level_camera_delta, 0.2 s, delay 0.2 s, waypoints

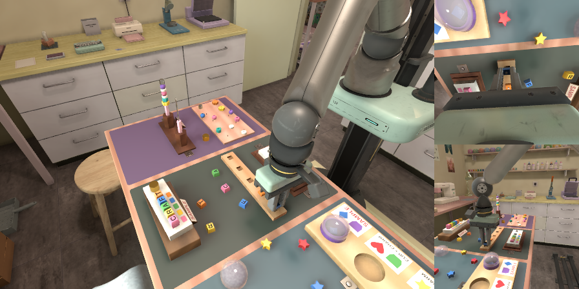R 129 462 330, 0 100 0, -87 0 -49, 15. Camera 495, -1 65 76, 100 2 0

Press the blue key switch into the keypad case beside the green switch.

R517475561500500500486
